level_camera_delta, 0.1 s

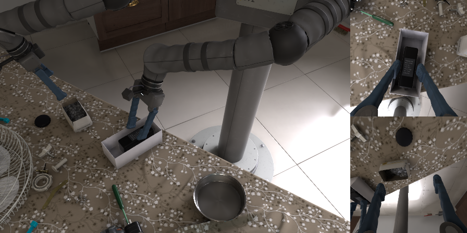R -406 731 752, 28 95 11, -54 6 84, 124. L -122 788 603, -31 91 -29, -64 4 77, 43. Camera 871, 0 77 64, 100 0 0

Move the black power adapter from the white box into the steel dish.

R500500500 L500493500504501501509
